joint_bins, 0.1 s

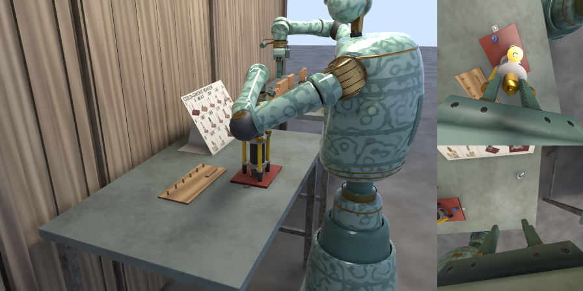R joints 132 64 -113 111 -110 114 -3, 421 -327 333, -1 0 -100, 17 -99 0, 48. L joints 67 29 -64 121 131 -146 -162, 374 103 194, 0 0 -100, -83 56 0, 39. Torso joints 352. Base. Camera -97 1368 654, 42 -83 -36, -90 -44 -4

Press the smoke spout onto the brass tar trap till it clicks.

128 128 128 128 128 128 128 112 128 128 128 128 128 128 128 91 128 128 128 128
